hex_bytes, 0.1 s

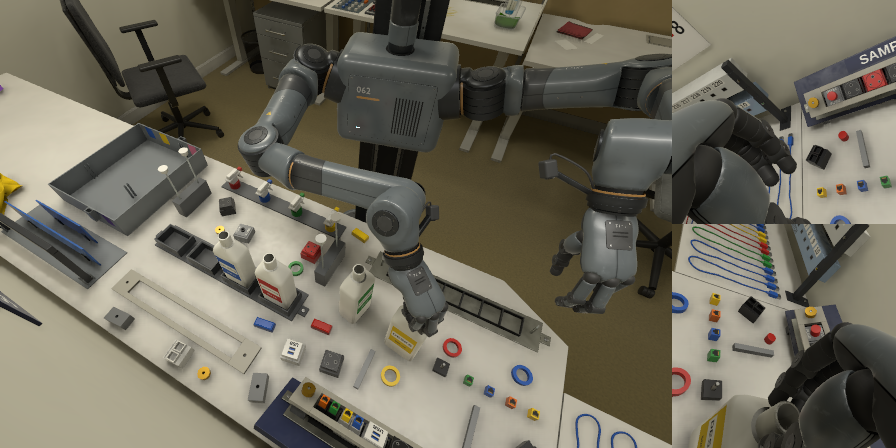R 153 602 247, -1 100 0, 48 1 -88, 21, tips 16 26 124, 25 64 125, 6 63 125, -13 40 66. L 365 483 246, 0 100 0, 8 0 100, 38, tips 17 -19 124, 26 -74 125, 6 -74 124, -13 -40 66. Base. Camera 794, 0 79 61, 100 0 0

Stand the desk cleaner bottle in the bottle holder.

7E37EE77A800800800F498058207F98008008008007F37FA8028067E48008008008008008009AB800800800800800800800800800800800800800800800
